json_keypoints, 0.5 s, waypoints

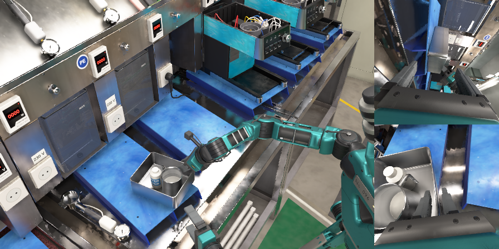R 636 -312 908, 53 -40 -74, -60 -80 0, 28. L 647 -85 895, 33 -94 -3, 1 -3 100, 94. Camera 731 574 1893, -10 -75 -66, -99 16 -4
{"right": {"points": [572.5, -263.6, 997.2, 650.7, -293.0, 907.8, 621.9, -331.0, 907.9]}, "left": {"points": [607.6, 28.2, 899.1, 647.3, -87.0, 952.1, 646.3, -83.3, 838.2]}}

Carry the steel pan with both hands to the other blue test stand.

{"right": {"points": [572.5, -263.7, 985.4, 650.7, -293.1, 896.1, 621.8, -331.2, 896.1]}, "left": {"points": [607.6, 28.2, 898.8, 647.3, -87.0, 951.8, 646.3, -83.4, 837.8]}}
